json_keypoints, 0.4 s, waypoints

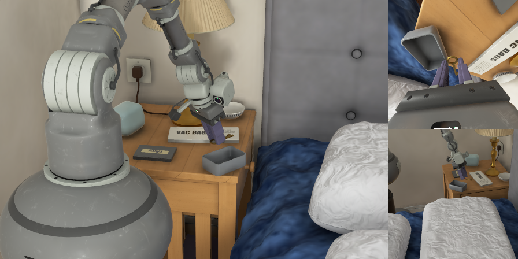R 576 -165 688, 25 -24 -94, 69 73 0, 25. Camera -1023 -426 1452, 89 18 -42, 19 -98 -1
{"arm": {"points": [545.5, -136.6, 800.3, 560.7, -181.4, 687.7, 591.5, -148.9, 687.8]}}

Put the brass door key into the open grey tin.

{"arm": {"points": [485.4, -155.1, 799.5, 509.1, -190.2, 686.7, 522.7, -175.0, 686.7]}}
